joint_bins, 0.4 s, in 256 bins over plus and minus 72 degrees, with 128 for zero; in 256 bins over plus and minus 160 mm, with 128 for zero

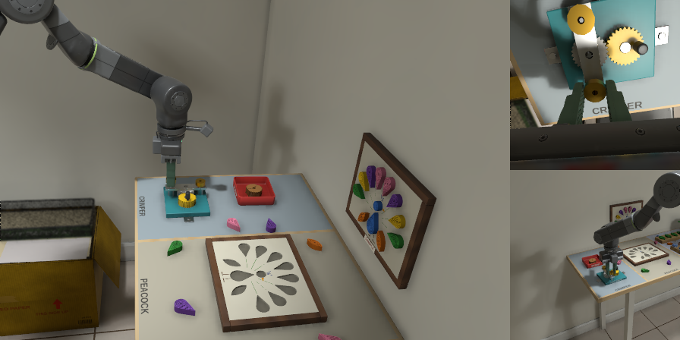R joints -41 53 67 0 60 -150, 559 341 63, 0 0 -100, 18 -98 0, 25. Torso joints 410. Camera 771 -696 680, 0 88 -48, 99 5 10

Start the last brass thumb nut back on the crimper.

128 129 128 128 127 128 30 128
